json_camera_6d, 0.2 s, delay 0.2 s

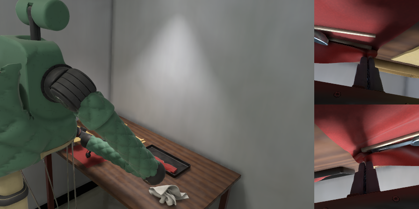R -302 294 1736, 48 38 79, -74 -30 60, 2. L -461 231 1864, 48 37 79, -75 -30 59, 2. Base. Camera 957, 9 -93 -35
{"right": {"position": [-0.302, 0.294, 1.736], "rotation": [-0.464, 0.874, -0.141, -0.745, -0.299, 0.597], "gripper": 0.002}, "left": {"position": [-0.461, 0.231, 1.864], "rotation": [-0.456, 0.879, -0.139, -0.749, -0.295, 0.593], "gripper": 0.002}, "base": [0.000, 0.000, 0.000]}

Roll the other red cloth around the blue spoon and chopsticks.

{"right": {"position": [-0.309, 0.295, 1.728], "rotation": [-0.465, 0.874, -0.141, -0.745, -0.299, 0.597], "gripper": 0.003}, "left": {"position": [-0.468, 0.233, 1.856], "rotation": [-0.457, 0.879, -0.139, -0.749, -0.296, 0.592], "gripper": 0.003}, "base": [0.000, 0.000, 0.000]}
